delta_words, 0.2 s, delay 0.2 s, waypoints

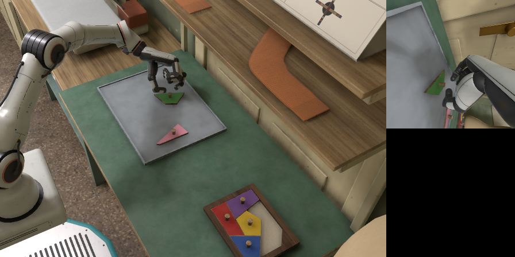R -88 1128 1246, 25 73 -64, 94 -1 35, 15, tips 25 41 155, 24 93 157, 9 61 105, -14 57 94, -30 55 84. Camera 1980, 0 73 68, 100 0 0

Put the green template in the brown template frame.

R right 2 near 2 tipaway 0t500500500i500500500m500500500r500500499l500500500
